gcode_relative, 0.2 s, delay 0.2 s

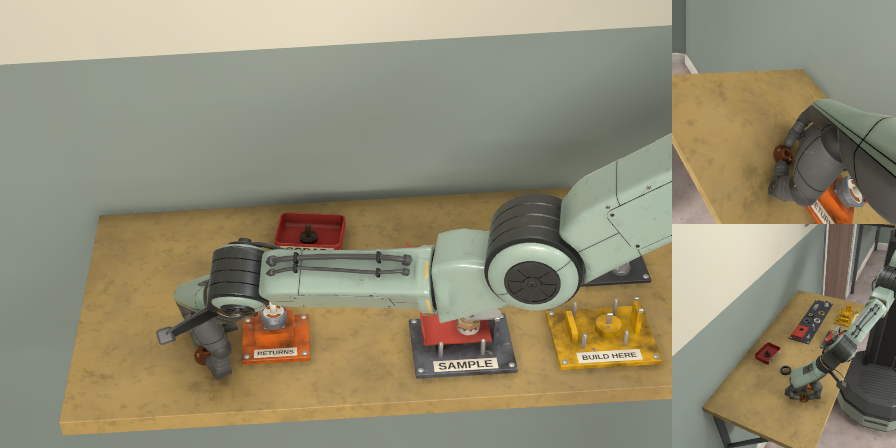R 730 -349 -2, 0 0 -100, 28 -96 0, 15, tips 22 32 129, 23 80 130, 8 52 81, -13 49 73. Camera 703 738 1094, -11 -77 -63, -98 18 -4

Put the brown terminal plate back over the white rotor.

G91 G1 X-0.7 Y-0.6 Z7.9 A0.0 B0.0 C0.0 S12.5
